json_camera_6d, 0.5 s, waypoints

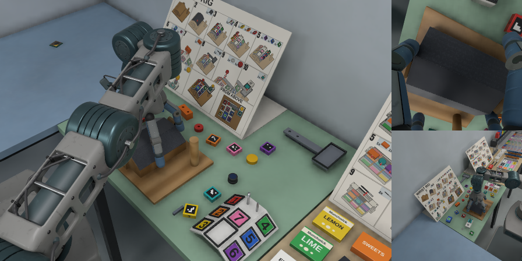R -120 12 1002, 2 74 68, 92 -27 27, 151, tips 0 -84 158, 97 0 156, 0 86 158, -97 0 156. Base. Camera 747, -1 -74 -67
{"arm": {"position": [-0.120, 0.012, 1.002], "rotation": [-0.388, -0.620, 0.682, 0.922, -0.275, 0.274], "gripper": 0.151, "thumb": [0.000, -0.084, 0.158], "index": [0.097, 0.000, 0.156], "middle": [0.000, 0.086, 0.158], "ring": [-0.097, 0.000, 0.156]}, "base": [0.000, 0.000, 0.000]}

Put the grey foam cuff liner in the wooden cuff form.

{"arm": {"position": [-0.120, 0.014, 1.004], "rotation": [-0.380, -0.622, 0.685, 0.925, -0.269, 0.268], "gripper": 0.160, "thumb": [0.000, -0.093, 0.158], "index": [0.119, 0.000, 0.142], "middle": [0.000, 0.094, 0.158], "ring": [-0.119, 0.000, 0.142]}, "base": [0.000, 0.000, 0.000]}
